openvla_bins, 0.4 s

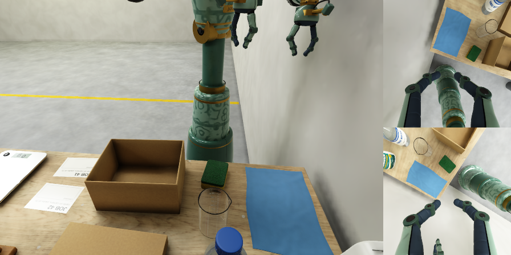R 107 -183 468, 1 86 51, -48 -44 76, 17, tips 0 -14 96, 0 14 97. L 260 -181 517, -2 95 32, -98 4 -17, 18, tips 0 15 96, 0 -14 97. Camera 490, -2 -83 -55

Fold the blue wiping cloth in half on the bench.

161 125 131 123 39 76 54 128 128 128 128 128 128 150 128 102 131 162 140 55 128 128 128 128 128 128
